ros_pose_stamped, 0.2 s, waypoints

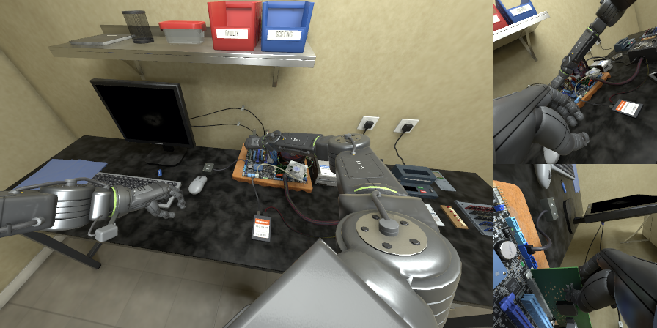R 649 -468 97, 54 -32 -78, 68 72 18, 0, tips 11 35 103, 20 42 105, 5 43 105, -8 36 47, -18 35 43. L 418 -43 248, -17 -29 -94, -31 92 -23, 17, tips 13 -25 104, 20 -54 105, 6 -55 105, -8 -34 56, -18 -33 50. Camera 119 -51 644, 58 -43 -70, -59 -80 0
right_pose: {position: {x: 0.6487, y: -0.4679, z: 0.0974}, orientation: {x: 0.375, y: 0.865, z: -0.042, w: 0.331}}
right_gripper: {position: 0.0000}
right_thumb: {thumb_x: 0.0106, thumb_y: 0.0350, thumb_z: 0.1032}
right_index: {index_x: 0.0198, index_y: 0.0417, index_z: 0.1054}
right_middle: {middle_x: 0.0048, middle_y: 0.0432, middle_z: 0.1048}
right_ring: {ring_x: -0.0081, ring_y: 0.0359, ring_z: 0.0467}
right_little: {little_x: -0.0185, little_y: 0.0355, little_z: 0.0427}
left_pose: {position: {x: 0.4183, y: -0.0427, z: 0.2484}, orientation: {x: 0.142, y: -0.975, z: 0.134, w: 0.108}}
left_gripper: {position: 0.0169}
left_thumb: {thumb_x: 0.0130, thumb_y: -0.0249, thumb_z: 0.1042}
left_index: {index_x: 0.0201, index_y: -0.0544, index_z: 0.1049}
left_middle: {middle_x: 0.0057, middle_y: -0.0545, middle_z: 0.1049}
left_ring: {ring_x: -0.0084, ring_y: -0.0339, ring_z: 0.0555}
left_little: {little_x: -0.0182, little_y: -0.0330, little_z: 0.0498}

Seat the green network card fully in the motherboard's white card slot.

right_pose: {position: {x: 0.6488, y: -0.4677, z: 0.0994}, orientation: {x: 0.374, y: 0.866, z: -0.043, w: 0.331}}
right_thumb: {thumb_x: 0.0186, thumb_y: 0.0701, thumb_z: 0.0802}
right_index: {index_x: 0.0136, index_y: 0.0215, index_z: 0.0942}
right_middle: {middle_x: 0.0037, middle_y: 0.0253, middle_z: 0.0928}
right_ring: {ring_x: -0.0082, ring_y: 0.0360, ring_z: 0.0465}
right_little: {little_x: -0.0182, little_y: 0.0355, little_z: 0.0427}
left_pose: {position: {x: 0.4185, y: -0.0426, z: 0.2485}, orientation: {x: 0.142, y: -0.975, z: 0.134, w: 0.108}}
left_gripper: {position: 0.0166}
left_thumb: {thumb_x: 0.0129, thumb_y: -0.0253, thumb_z: 0.1043}
left_index: {index_x: 0.0201, index_y: -0.0543, index_z: 0.1048}
left_middle: {middle_x: 0.0054, middle_y: -0.0552, middle_z: 0.1047}
left_ring: {ring_x: -0.0084, ring_y: -0.0340, ring_z: 0.0552}
left_little: {little_x: -0.0184, little_y: -0.0332, little_z: 0.0492}
